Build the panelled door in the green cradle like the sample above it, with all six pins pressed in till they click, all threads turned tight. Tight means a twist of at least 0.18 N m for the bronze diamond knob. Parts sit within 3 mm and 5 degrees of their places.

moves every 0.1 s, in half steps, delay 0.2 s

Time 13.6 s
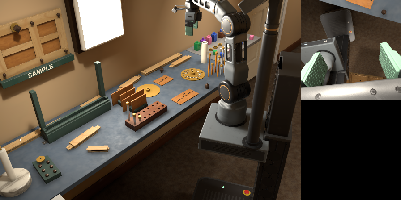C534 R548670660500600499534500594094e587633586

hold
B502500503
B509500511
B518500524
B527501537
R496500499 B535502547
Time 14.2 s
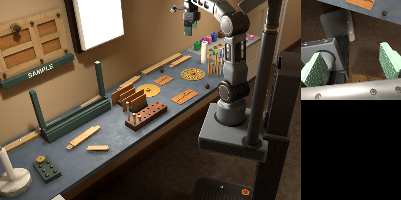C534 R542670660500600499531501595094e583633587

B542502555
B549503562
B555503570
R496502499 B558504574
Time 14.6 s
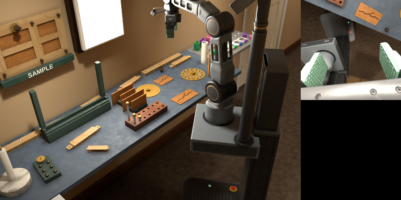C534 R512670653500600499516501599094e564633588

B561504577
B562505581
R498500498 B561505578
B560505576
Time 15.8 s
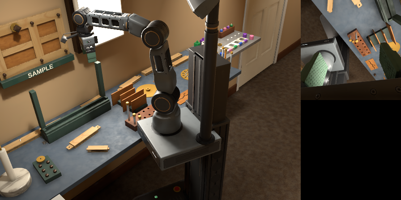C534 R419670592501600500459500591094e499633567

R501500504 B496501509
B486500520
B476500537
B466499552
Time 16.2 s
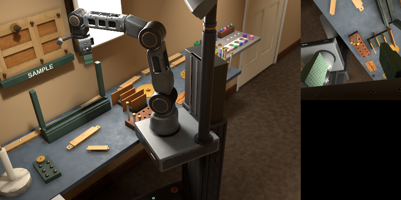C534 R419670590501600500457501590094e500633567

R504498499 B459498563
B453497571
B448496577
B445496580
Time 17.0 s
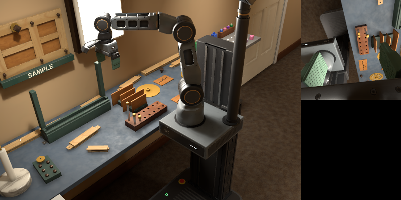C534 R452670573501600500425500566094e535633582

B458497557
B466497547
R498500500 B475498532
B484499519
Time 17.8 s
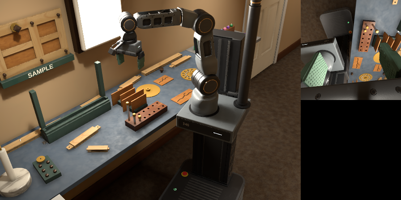C534 R472670571501600501413500549094e552633597

R504498509 B453501462
B444501456
B439502453
R501498504 B438502451
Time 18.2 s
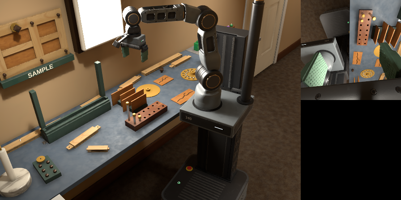C534 R478670596501600500418501557094e560633615

B441502452
B445502457
B455502464
B467501473
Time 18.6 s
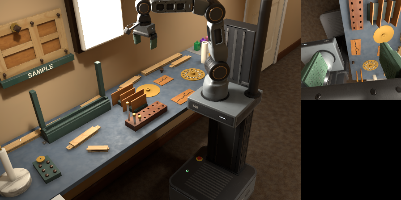C534 R489670626501600500425501566094e571633632

R499502496 B482501485
R499502494
hold
hold
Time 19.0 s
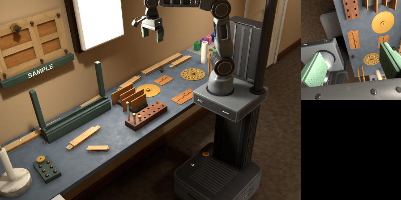C534 R497670642501600500430501571094e580633644

hold
hold
hold
hold
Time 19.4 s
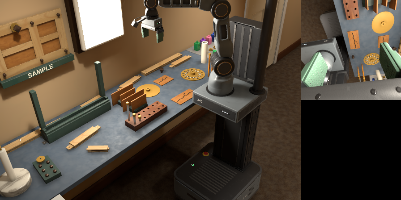C534 R496670641501600500429501571094e580633644

hold
R500504500 B500500500
R500514500e500514500
R500522500e500526500
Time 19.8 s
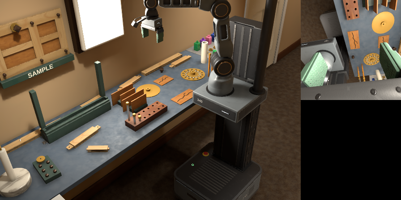C534 R496671640501600500429501571094e580633644

R500522500e500526500
R500512500e500514500
hold
hold
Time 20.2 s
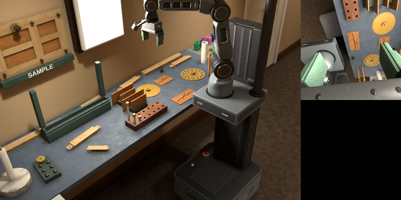C534 R496675641501600500429500571094e580638644

hold
hold
R505508513500500500466
R511518530502500500500
R515540550504500499500
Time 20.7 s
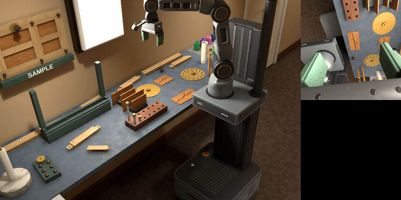C534 R497675641501600500429501571094e580637644

R518564562506502499500
R517578570508502498500
R516578572508502498500
R512580575510500498500
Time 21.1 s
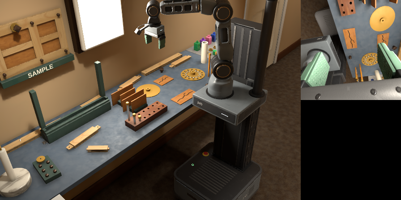C534 R500685652502600503430499571082e583637645

R510578576510500498500
R508576576510502498500
R509574578510502498500
R508574582510502498500
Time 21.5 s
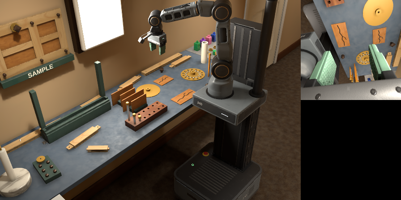C534 R503704670503599510430495572060e582637646

R506572583510502498500
R506568585510500498500
R505566587512500497500
R503566589512502497500
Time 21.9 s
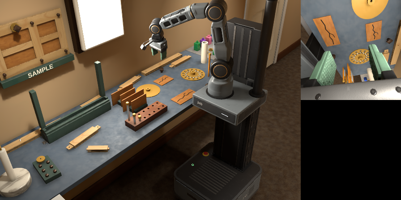C534 R505719687505599516431492572060e575638650

R501564588510502498500
R502562592508500498500
R502560592510500498500
R500558592510500498500
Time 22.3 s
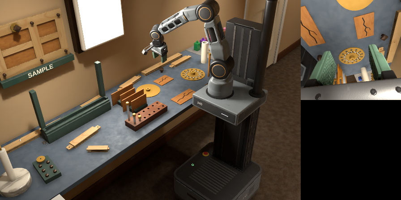C534 R506733706507597522431489572060e566642659

R500558594507500496500
R500554596507500496500
R499554598508500498500
R499550597508500498500
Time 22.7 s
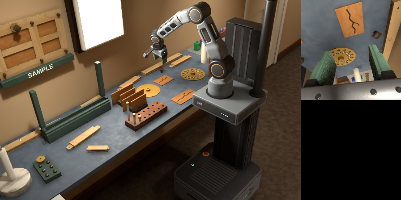C534 R507746726510596527431487571060e556649670

R499550598507500496500
R499550600
R501548600506500499500
R501546600506500499500
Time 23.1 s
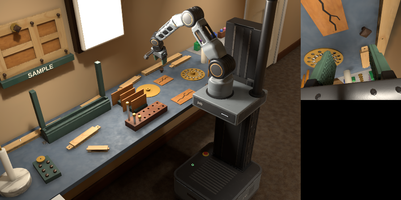C534 R507757747512595530430486570060e550659683

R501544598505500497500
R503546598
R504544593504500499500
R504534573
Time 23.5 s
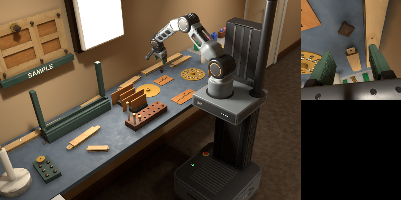C534 R508765765513594533430486570060e547670693

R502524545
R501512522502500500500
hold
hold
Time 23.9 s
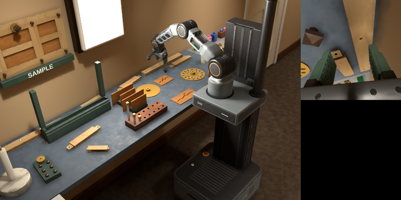C534 R509773778514593534430485570060e546683702

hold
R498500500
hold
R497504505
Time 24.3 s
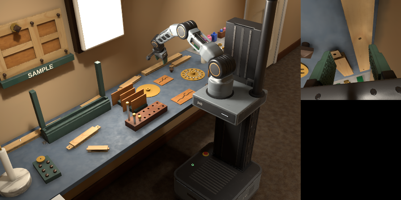C534 R509772778514593534430485570060e546684702

R489522523
R483540536500498500500
R490542531
R500532516
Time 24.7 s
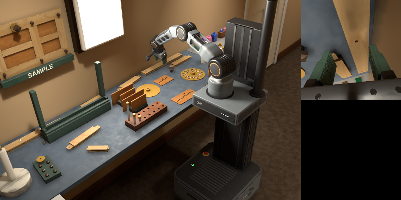C534 R506777783514593534430485570060e545692705

R505528511
R504528509500500498500
R506522501494500493500
R507510494489500488500
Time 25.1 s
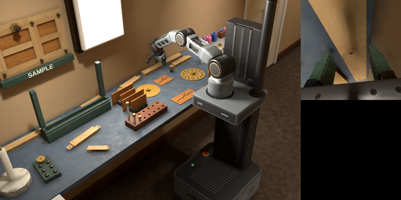C534 R507783786514593534430485569060e544697707

R508506492484500485500
R508510492485500487500
R505506495492500492500
hold
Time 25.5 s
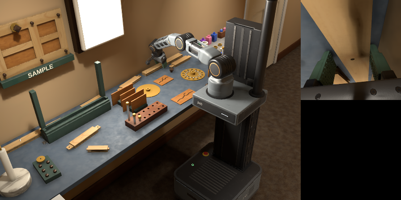C534 R508785785522594526429497570060e544705708

hold
R500500500500500500460
R500500500500500500460
R500500500500500500460
hold
R500498500500500500460
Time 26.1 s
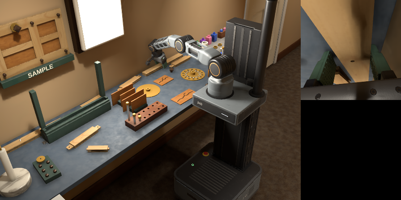C534 R509786784524594524429501570060e543709708

R500500498500500500460
R500500500500500502490
R500500500500500500490
R500500500500500500490
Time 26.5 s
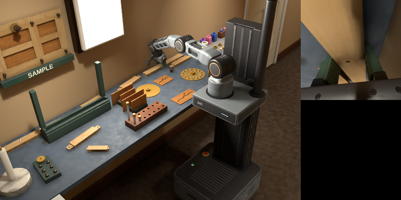C534 R509786784524594524429501570045e543708708

hold
hold
hold
hold
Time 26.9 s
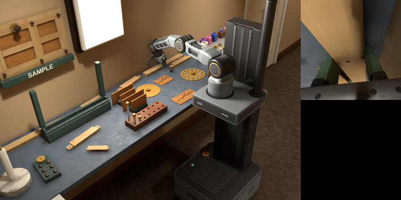C534 R509786784524594524429501570045e543708708

R500484500
R500466500
R498446498499502504500
R499434494497502507500
R500422484495504513500
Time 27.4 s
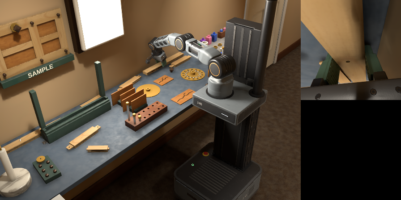C534 R509780784523594523429500570045e544703708

R502412471492506518500
R508406459489510523500
R512406452485514526500
R517408447481518527500
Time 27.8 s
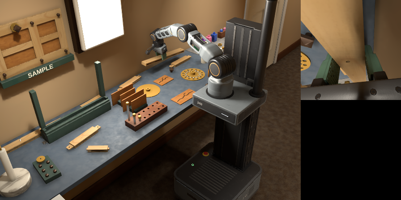C534 R509762778511598517433495574045e549684704

R519412447479520525500
R522418450478522523500
R525426454478524521500
R528432457478526521500
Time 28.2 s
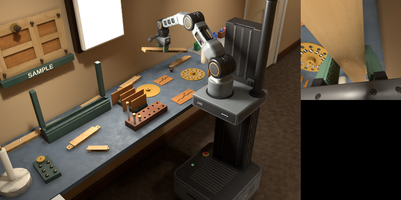C534 R513744768494600503445494583045e557667697

R528436459480526519500
R531438463479526517500
R529442465478526513500
R530446469478528513500
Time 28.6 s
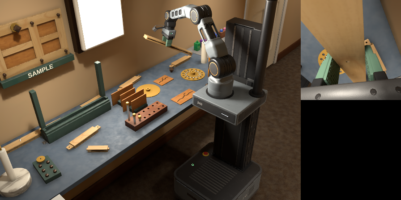C534 R518732760480598492461499592045e564658693

R530448471478530513500
R531450473478530511500
R531452473478530511500
R531454475480530511500
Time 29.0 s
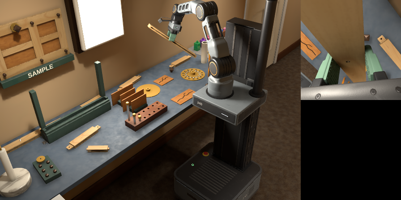C534 R524720753468593483481511597045e571652687

R530454477479530509500
R530454477479530509500
R530456479479530509500
R530456479479530509500
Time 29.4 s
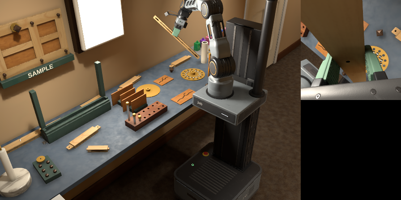C534 R531709747455586477504528596045e578646680

R528456480479530509500
R524458480481530508500
R522458479481532506500
R522456477481532506500
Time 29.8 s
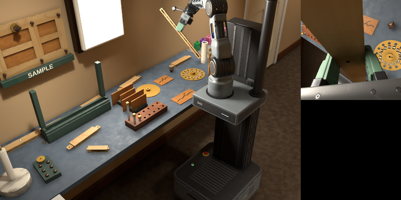C534 R536701743446580476521541589045e582643675

R517454476481532508500
R511456475481530508500
R507456474481530508500
R498458472481530508500
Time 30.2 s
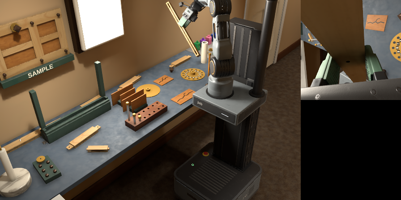C534 R540692738436574480539554575045e585640667

R492464471481530506500
R489474476487522505500
R488482484491514504500
hold
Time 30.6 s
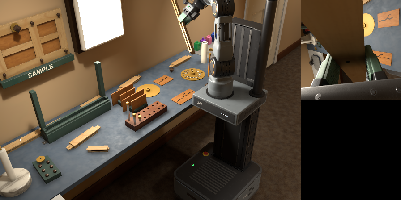C534 R540684733428568485550565557045e587638658

R498498498498502500500
hold
hold
hold
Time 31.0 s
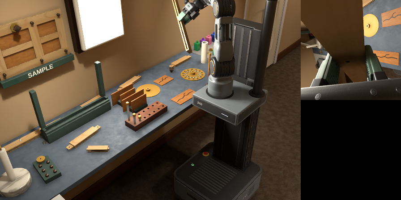C534 R538682731427567486552568552045e588638655

B504500500
R500498500 B510500500
B518500500
B526500500
B533500500
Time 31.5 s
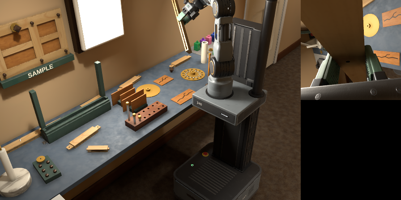C534 R537682730427567486552568552045e586638653

B539500500
B546500500
B551500500
B557500500
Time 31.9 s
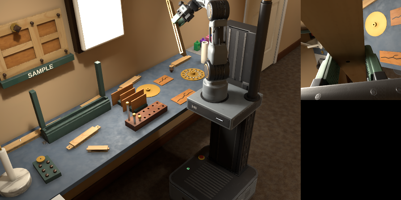C534 R526682719427567486552568552045e573638641

B562500500
B565500500
B568500500
B570500500
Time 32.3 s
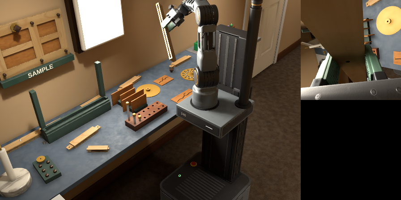C534 R511682704427567486552567552045e560638627

B572500500
B574500500
B573500500
B573500500
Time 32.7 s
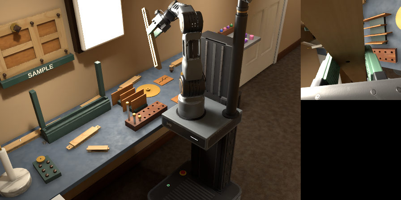C534 R490682683427567486552568552045e539638606

B571500501
B569500501
B565500500
B561500500
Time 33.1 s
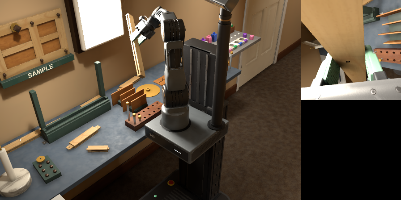C534 R465682658427567486552567552045e512638579

B556500500
B552500500
B546500500
B540500500
